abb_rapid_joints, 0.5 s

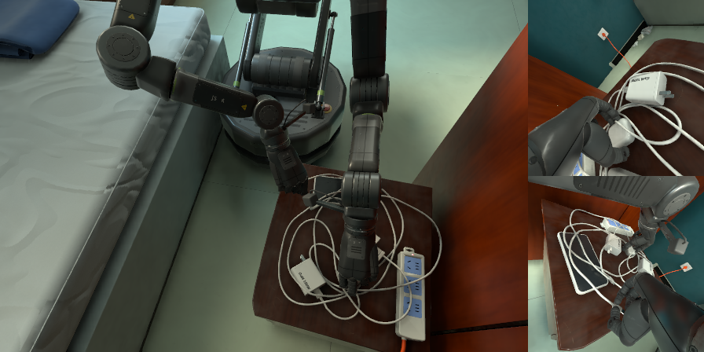R joints 104 0 -115 91 33 -53 80, 516 145 427, 0 0 -100, 77 63 0, 0, tips 18 37 106, 18 56 108, 6 45 63, -10 43 56, -22 42 51. L joints 52 13 -5 80 3 -63 -2, 706 310 416, 5 21 -98, -100 3 -4, 43, tips 14 -14 124, 24 -71 126, 6 -73 126, -10 -40 66, -22 -39 60. Torso joints 18. Camera 887 205 1147, -47 -18 -87, -22 97 -8
T_ROB_R: MoveAbsJ [104.1,0.3,-115.1,91.2,32.5,-52.5,80.1], vmax, fine, tool0;
T_ROB_R: g_MoveTo 0.0;
T_ROB_R: Set_thumb [18.1,36.8,105.7];
T_ROB_R: Set_index [18.5,56.2,108.3];
T_ROB_R: Set_middle [6.4,44.6,63.2];
T_ROB_R: Set_ring [-10.1,43.2,56.0];
T_ROB_R: Set_little [-22.0,41.7,50.8];
T_ROB_L: MoveAbsJ [52.4,13.0,-4.8,80.2,2.9,-63.1,-1.8], vmax, fine, tool0;
T_ROB_L: g_MoveTo 43.1;
T_ROB_L: Set_thumb [14.2,-13.6,124.4];
T_ROB_L: Set_index [23.5,-70.7,125.7];
T_ROB_L: Set_middle [6.2,-72.7,126.1];
T_ROB_L: Set_ring [-9.8,-40.1,66.2];
T_ROB_L: Set_little [-21.7,-39.5,59.5];
Set_torso [17.8];

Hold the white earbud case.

T_ROB_R: MoveAbsJ [104.1,0.3,-115.1,91.2,32.6,-52.5,80.0], vmax, fine, tool0;
T_ROB_R: Set_thumb [19.7,51.3,97.7];
T_ROB_R: Set_index [22.2,40.7,97.6];
T_ROB_R: Set_middle [6.4,44.7,63.1];
T_ROB_R: Set_ring [-10.2,43.1,55.9];
T_ROB_R: Set_little [-21.4,41.7,51.1];
T_ROB_L: MoveAbsJ [52.4,13.0,-4.8,79.8,3.0,-63.3,-1.8], vmax, fine, tool0;
T_ROB_L: g_MoveTo 23.4;
T_ROB_L: Set_thumb [18.3,-54.3,112.4];
T_ROB_L: Set_index [21.7,-49.6,119.4];
T_ROB_L: Set_middle [5.1,-53.3,117.8];
T_ROB_L: Set_ring [-9.7,-40.1,61.5];
T_ROB_L: Set_little [-21.0,-39.5,55.0];
